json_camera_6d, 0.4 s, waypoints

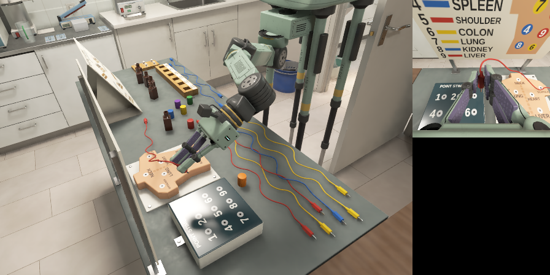R -58 62 645, -72 69 6, -45 -53 72, 13. Base. Camera 611, -7 -79 -60
{"arm": {"position": [-0.058, 0.062, 0.645], "rotation": [-0.524, -0.490, -0.696, -0.450, -0.534, 0.715], "gripper": 0.013}, "base": [0.000, 0.000, 0.000]}

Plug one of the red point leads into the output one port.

{"arm": {"position": [-0.011, 0.128, 0.583], "rotation": [-0.345, -0.561, -0.753, -0.645, -0.441, 0.624], "gripper": 0.011}, "base": [0.000, 0.000, 0.000]}
